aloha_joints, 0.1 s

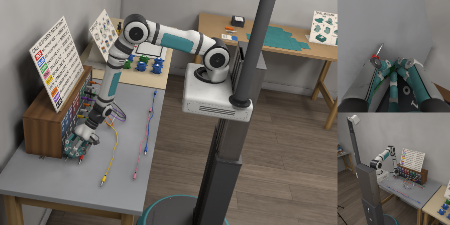R joints -11 70 98 -47 -32 74, 627 212 28, 44 48 -76, 90 -31 32, 19, tips 0 -17 147, 16 -5 146, 10 14 147, -11 15 147, -16 -7 147. Torso joints 908. Camera 221 1493 1169, 0 -84 -55, -99 -8 13
[-0.194, 1.223, 1.718, -0.823, -0.561, 1.288, 0.12, 0.000, -0.017, 0.147, 0.016, -0.005, 0.146, 0.010, 0.014, 0.147, -0.011, 0.015, 0.147, -0.016, -0.007, 0.147, 0.908]

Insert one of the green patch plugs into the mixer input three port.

[-0.270, 1.229, 1.699, -0.746, -0.542, 1.285, 0.02, 0.000, -0.017, 0.147, 0.016, -0.005, 0.147, 0.010, 0.014, 0.147, -0.009, 0.007, 0.144, -0.013, 0.000, 0.144, 0.908]
